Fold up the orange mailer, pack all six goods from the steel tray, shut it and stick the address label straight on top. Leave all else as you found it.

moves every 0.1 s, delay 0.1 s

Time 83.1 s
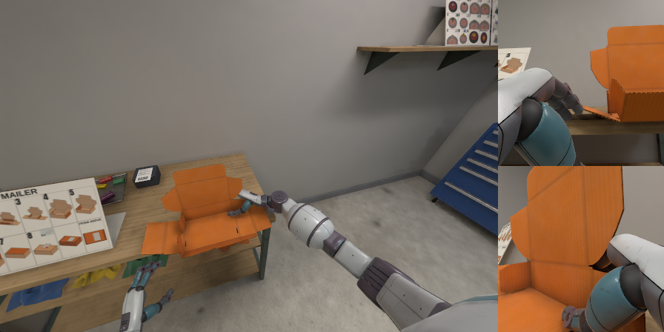C537 R479668384422558477441446560028t533538652i530588655m506586655e600639291 L423673309530552580543567440090t521497653i530387655m506386654e366614159 E485537

L500450508488508492500e460451514
L502454514487506495500e460452526
L503465520488503500500e466462535
L502474523488500503500
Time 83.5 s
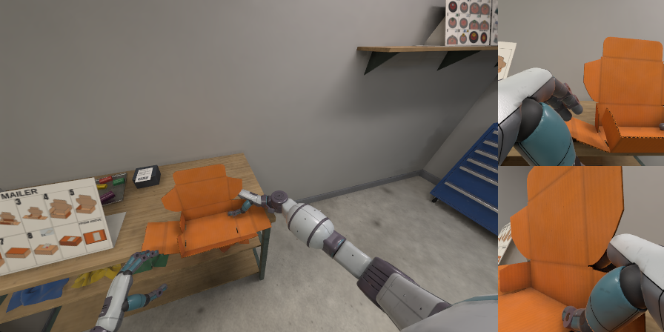C537 R478668384422558477442446560028t533538652i530588655m506586655e599639292 L424653312543561567542552426090t521497653i530387655m506386654e349595170 E485537

L501478523488500505500e482483532
L501480525488499506500e490496530
L502483528488498508500e497509531
L502486532489498509500e503520534
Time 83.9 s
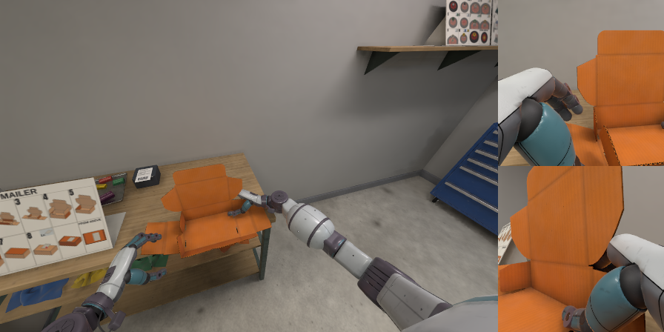C537 R479668383422558477441446560028t533539652i530588655m506586655e600639291 L425644321537575555539542418090t521497653i530387655m506386654e345593183 E485537

L502492537489498512500e511535540
L503497541489498514500e519546547
L503498542490498514500
L500499540492497512500
